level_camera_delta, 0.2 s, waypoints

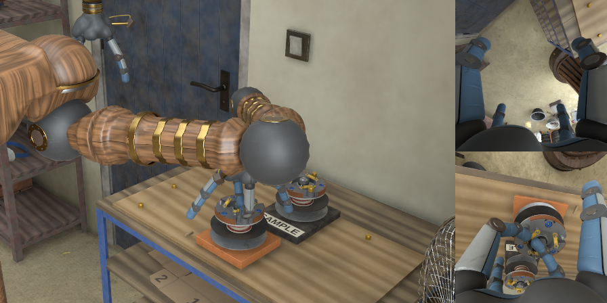R 54 766 1273, -1 100 5, -19 -5 98, 6, tips 0 -13 161, 126 0 173, 0 13 162, -116 0 177. L -386 587 1787, 0 100 0, 87 0 -50, 195, tips 0 110 179, 110 0 179, 0 -110 179, -110 0 179. Camera 900, 1 43 90, 100 -2 0

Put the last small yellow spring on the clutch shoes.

R500500500500500500506t500498500i500500500m500503501r500500500 L500500500500500500500
